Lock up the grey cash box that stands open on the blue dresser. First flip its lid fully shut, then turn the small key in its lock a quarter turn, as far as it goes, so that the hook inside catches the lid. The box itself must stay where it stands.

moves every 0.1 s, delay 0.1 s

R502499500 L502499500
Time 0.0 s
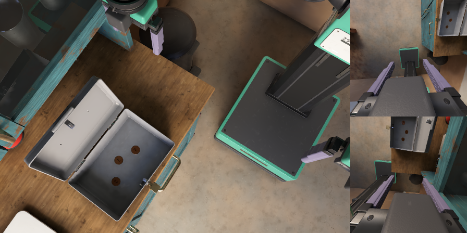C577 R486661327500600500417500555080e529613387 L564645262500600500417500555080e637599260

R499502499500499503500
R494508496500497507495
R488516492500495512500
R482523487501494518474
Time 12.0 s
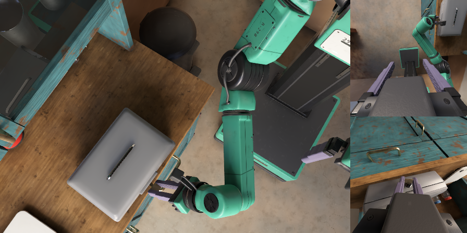C577 R489745260434574513444463426022e543693323 L564645262500600500417500555080e637599261

R500498501485500512500
R500498502485500512500
R500498502485500511500
R500498502485500511500
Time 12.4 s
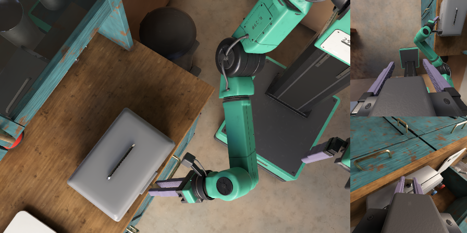C577 R489745260422563497453438437022e542698333 L564645262500600500417500555080e637599261

R500498501485500512500
R500498501485500512500
R501498502485500511500
R501498502485500511500
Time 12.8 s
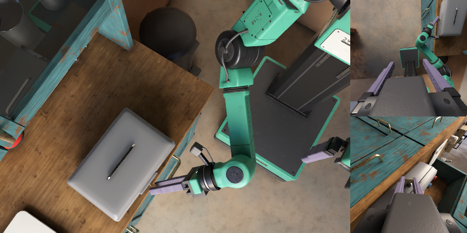C577 R489745259413546484465419454022e543700339 L564645262500600500417500555080e637599261

R501498502485500511500
R501498502485500511500
R501498502485500511500
R501498502485500511500
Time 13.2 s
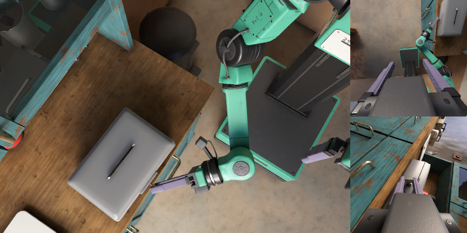C577 R489744259407526476480406474022e544701341 L564645262500600500417500555080e637599261

R501498502485500511500
R501498502486500511500
R501498502487501510500
R501498502490501508500
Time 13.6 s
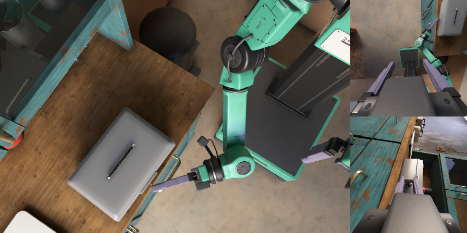C577 R488744259404505472496400495022e546702338 L564645262500600500417500555080e637599261

R501499502492500506500
R501499502495500504500
hold
hold
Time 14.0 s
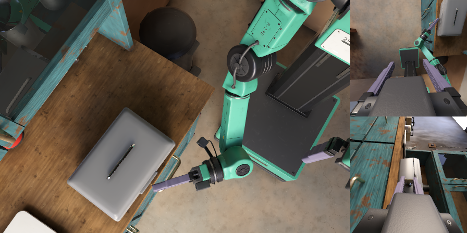C577 R488744259404495472504400505022e549701332 L565645262500600500417500555080e637599261

R501499502499500501510
hold
hold
hold
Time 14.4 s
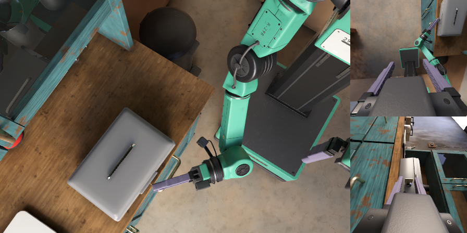C577 R489744259404495472504400505032e550701332 L564645262500600500417500555080e637599261

R502498500
R508498499
R516498498500500500515
R526494497
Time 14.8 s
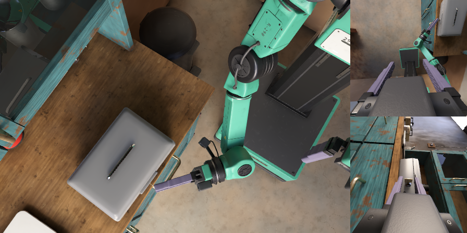C577 R491744259404494472504400505045e550701332 L564645262500600500417500555080e637599261

R533489496500501500525
R534484496
R531481496
R522482497
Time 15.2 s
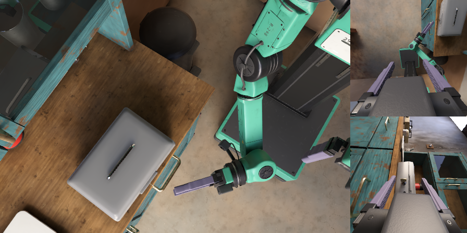C577 R504739257404495473504400505072e554703333 L564645262500600500417500555080e637599261

R514487498
R507493500
hold
hold
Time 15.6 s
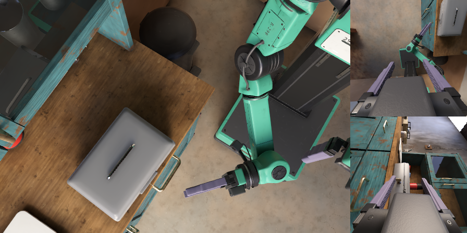C577 R510734256404495473504400505072e554703334 L564645262500600500417500555080e637599260

hold
hold
R500498500
R500499499
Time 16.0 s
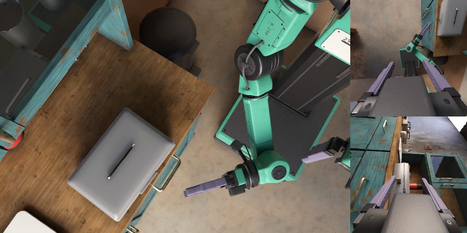C577 R509734256404495473504400505072e554703334 L564645262500600500417500555080e637599260

hold
hold
hold
hold
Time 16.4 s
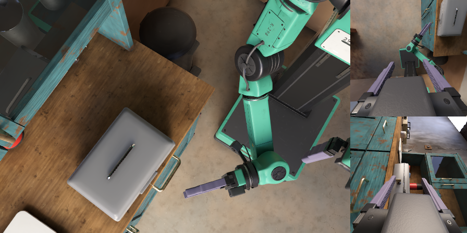C577 R509734255404495473504400505072e554703334 L564645262500600500417500555080e637599261

hold
R500499501
hold
hold
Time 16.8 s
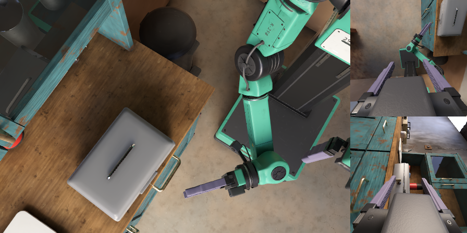C577 R509734255404495473504400505072e554703334 L564645262500600500417500555080e637599261

hold
hold
hold
hold
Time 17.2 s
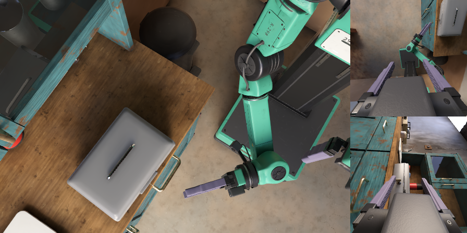C577 R509734255404495473504400505072e554703334 L564645262500600500417500555080e637599261

hold
hold
hold
hold
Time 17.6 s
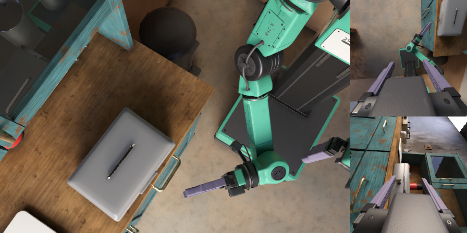C577 R509734255404495473504400505072e554703334 L564645262500600500417500555080e637599261

done
